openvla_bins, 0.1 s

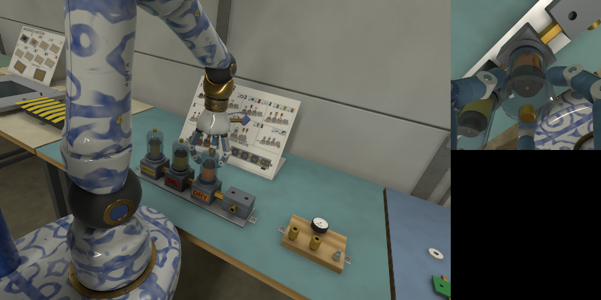R -44 23 701, -13 87 48, -18 46 -87, 44, tips 0 -29 146, 27 16 146, -26 16 146. Base. Camera 510, 13 -87 -48

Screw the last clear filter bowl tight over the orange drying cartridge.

128 128 128 128 128 128 53 128 128 128 128 128 128 128 128 128 128 128 128
